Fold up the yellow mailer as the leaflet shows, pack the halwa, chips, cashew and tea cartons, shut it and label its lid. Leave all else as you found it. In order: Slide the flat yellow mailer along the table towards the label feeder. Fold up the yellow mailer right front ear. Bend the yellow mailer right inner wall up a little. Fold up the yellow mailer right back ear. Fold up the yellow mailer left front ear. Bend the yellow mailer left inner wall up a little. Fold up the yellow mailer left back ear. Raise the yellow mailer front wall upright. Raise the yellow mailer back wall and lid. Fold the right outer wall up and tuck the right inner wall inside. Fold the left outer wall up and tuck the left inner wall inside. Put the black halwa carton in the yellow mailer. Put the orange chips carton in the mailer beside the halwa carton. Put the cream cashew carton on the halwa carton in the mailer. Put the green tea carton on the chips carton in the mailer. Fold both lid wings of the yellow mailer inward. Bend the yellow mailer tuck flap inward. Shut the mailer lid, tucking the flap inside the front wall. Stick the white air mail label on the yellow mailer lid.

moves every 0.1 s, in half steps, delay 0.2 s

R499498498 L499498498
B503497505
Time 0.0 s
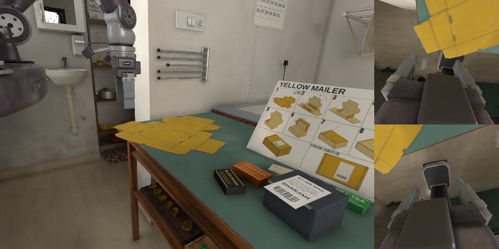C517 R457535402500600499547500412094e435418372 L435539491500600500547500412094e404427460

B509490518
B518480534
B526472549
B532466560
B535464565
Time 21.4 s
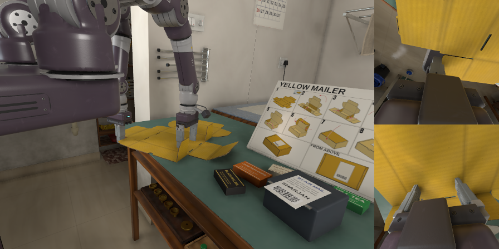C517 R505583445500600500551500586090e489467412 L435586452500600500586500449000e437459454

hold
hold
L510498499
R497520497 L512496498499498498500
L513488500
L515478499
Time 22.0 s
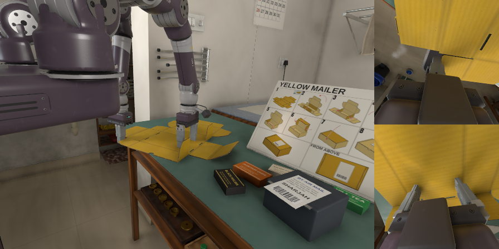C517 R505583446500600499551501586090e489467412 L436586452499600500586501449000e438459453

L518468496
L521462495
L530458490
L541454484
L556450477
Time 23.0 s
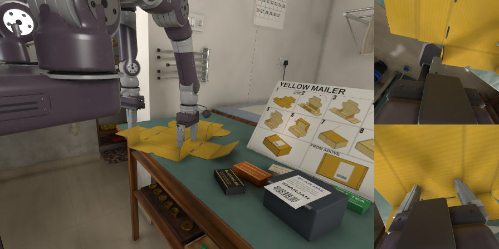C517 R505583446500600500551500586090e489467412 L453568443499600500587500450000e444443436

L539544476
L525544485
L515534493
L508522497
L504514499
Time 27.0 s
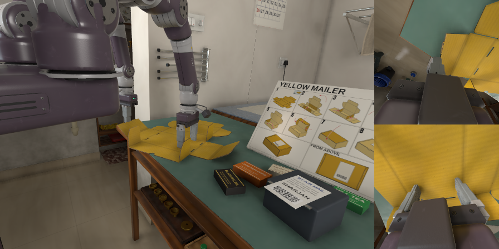C517 R505583446500600499551500586089e490467412 L435572482499600501587502451000e424448463

L535496480
L519486494
R496522495 L509474514
L527482554
L553504590
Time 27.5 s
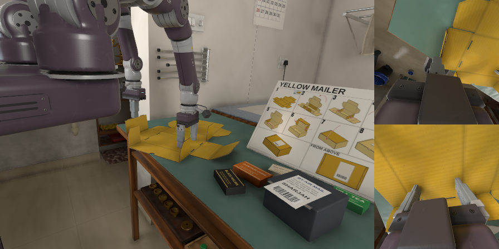C517 R505583446500600500551500586089e489467412 L445565477499600500587501452000e429443457

L562538591
L556566572
L537586540
L518590511
L511560496
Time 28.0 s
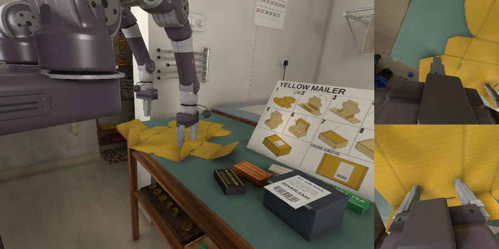C517 R505583446500600500551500586089e489467412 L458573497499600499587500451000e434462466

L514522491
L516506490
L515502493
L509500495
hold
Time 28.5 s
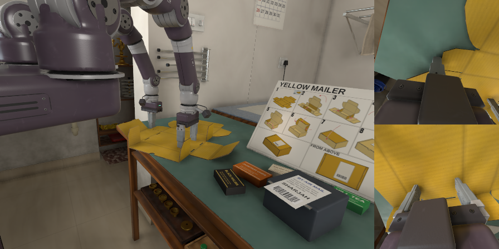C517 R505583446500600500551500586089e489467412 L461584496500600500587500451000e436469466

hold
L509500495
L509498495
L511490494
L512478492
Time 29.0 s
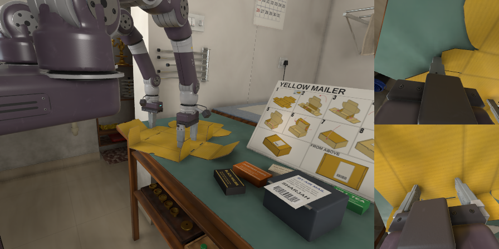C517 R505583446500600499551500586089e489467412 L462584496499600500588501452000e437469465

L516468490
L521462487
L530458482
L540458474
L551462464
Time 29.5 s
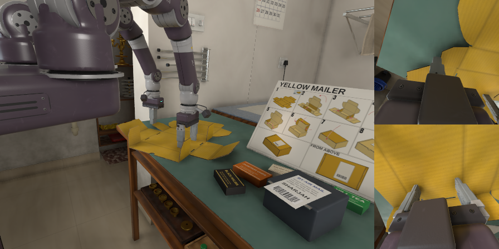C517 R505583446500600499551500586090e490467412 L463577495499600501587501452000e437464464

L561470456
L566494452
L567516454
L560536459
L549548464
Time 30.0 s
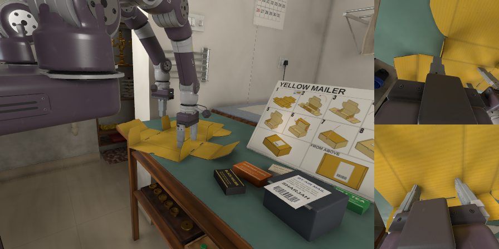C517 R505583446500600500551500586090e489467412 L479567486500600501588500452000e445459455

L533554474
L520554483
L512540492
L505524496
L501516497
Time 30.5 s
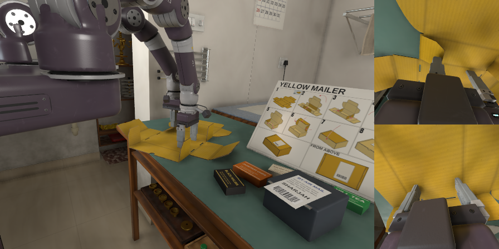C517 R505583446500600500551500586090e489467412 L490578479500600500588500452000e451471452

L502506499
L498480501
L496454501
L494442502
L494444502500504500517
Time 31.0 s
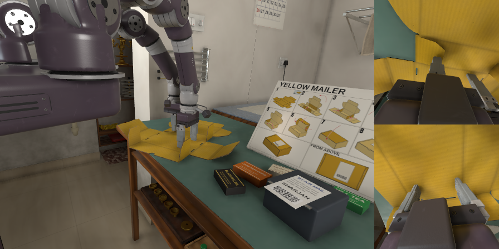C517 R505583446500600500551500586090e489467412 L490579479500600500587500451000e451471452

L497454497500532500500
L499464490501562502519
L496472489501576502500
L491478492503578501518
L478486499504576501500
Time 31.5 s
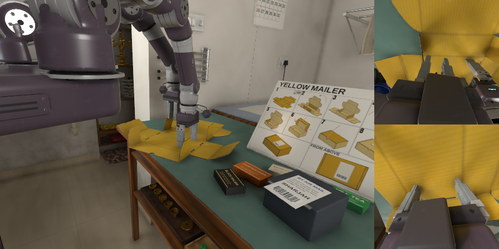C517 R505583446500600500551500586090e489467412 L489566478500600500574500432034e449459450

L470494506509576501518
L467500509511576501500
L465502510511576502518
L466500511511576502500
L469502515511572501506
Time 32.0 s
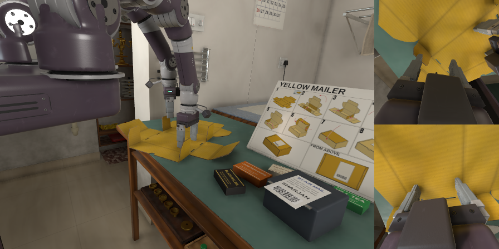C517 R505583446500600500551500586090e489467412 L483563478502600506509506401070e446452449

L487510532506554500500
L506520549504536501500
L510546537503516501500
L504568511
L499562498502500499500
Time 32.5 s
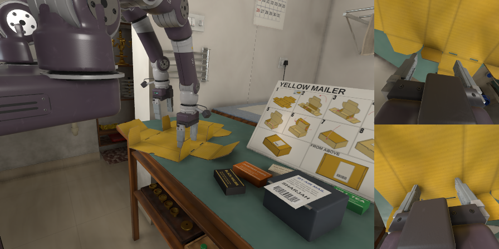C517 R505583446500600500551500586090e489467412 L478565486507599511454513412094e442452452

L496542493
L497520492
L499506496
hold
hold
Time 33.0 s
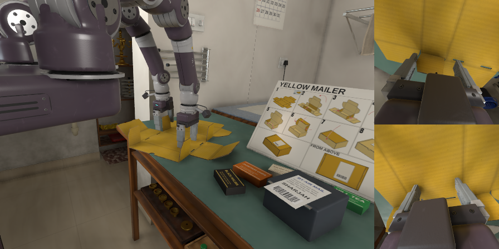C517 R505583446500600500551500586090e489467412 L479578486507599512452514414094e445463455

hold
R494524496 L494500494
L489498487
L486490484497500503500
L484480478493500504500
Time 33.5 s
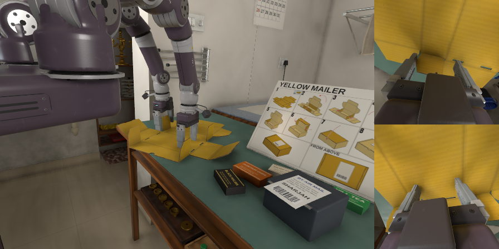C517 R505583446500600500551500586090e489467412 L478577486508599513452515413094e445461454

L482470470491500505500
L476466461492500507500
L473470452490500508500
L473478450489500506500
L473484450489500506500
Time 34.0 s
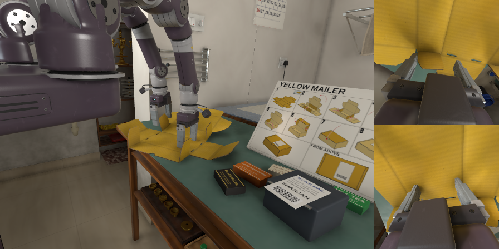C517 R505583446500600500551501586089e489467412 L475570481506599510452511413094e443454452

L476488455491500505500
L478496461493500504500
L482498466495500504500
L478480461
L473462450496500501500
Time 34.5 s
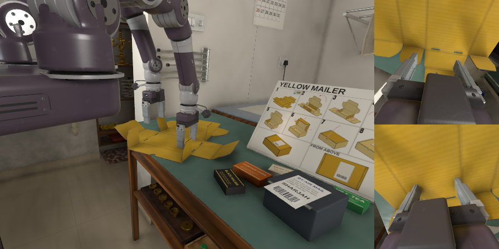C517 R505583446500600500551500586089e489467412 L468566468501600503452503413094e441447448

L465472434
L458494419
L455510416
L457522422496500501500
L473548450
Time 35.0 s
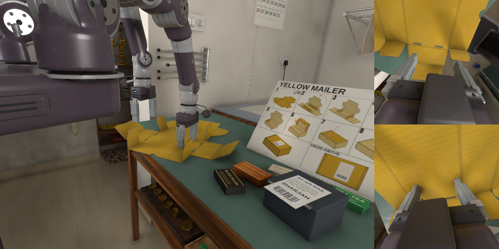C517 R505583446500600500551500586089e489467412 L459561452501600501452501413094e439438439

L493570485
L503562503
L504542507
L506518506
L506508506
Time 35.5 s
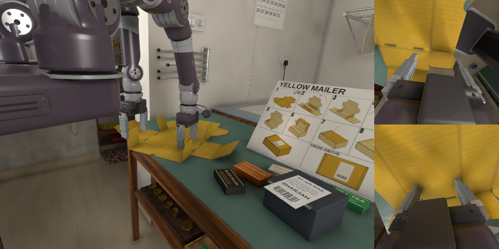C517 R505583446500600500551500586089e489467412 L453574442499600499452499413094e444447437

hold
hold
hold
L503488501
R496522495 L501472497
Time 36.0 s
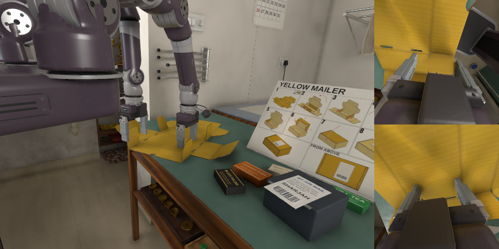C517 R505583446500600500551500586089e489468412 L453576442499600499451499413094e444449438

R497506497 L501442502502500499500
R494488500500500500500 L508420516
R472480511500492500500 L520438548504498499500
R449480524502484499500 L532472578509496497500
R445492525 L539492597511496494500
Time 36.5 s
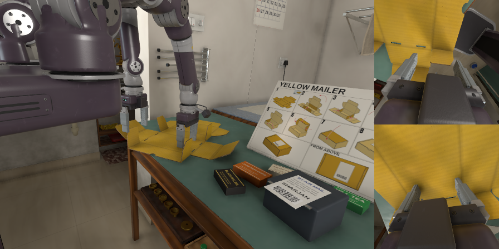C517 R505582446500600499551501586090e489466412 L454565443500600500451500413094e440439436

R452506520501496502500 L544500606511496494500
R472516511 L546502607511494496500
R491520503 L547504602511494496500
R499522498 L546510600509496495500
R501522497 L542524593
